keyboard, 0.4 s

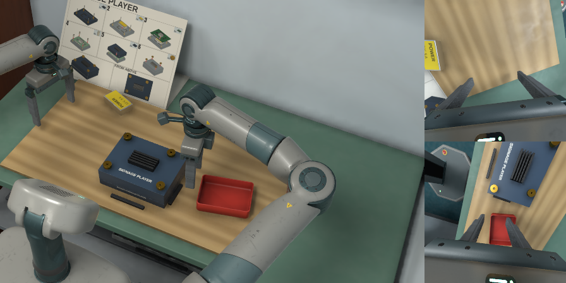R 35 1268 1094, 0 100 0, 23 0 97, 62. L -394 1344 1396, 0 100 -1, -60 0 -80, 128. Base. Camera 2214, 5 72 69, 100 -7 0

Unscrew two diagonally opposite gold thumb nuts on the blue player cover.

R> a37 f3 w19 e5 L> a46 f31 w39 q9
